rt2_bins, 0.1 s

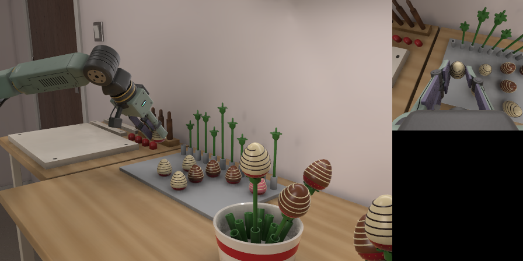R 767 60 113, 65 15 -75, 23 -97 0, 32. Base. Camera 241 -784 358, 60 76 -24, 78 -62 -1

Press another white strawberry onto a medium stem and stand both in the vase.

0 138 126 143 129 128 118 200 128 128 128
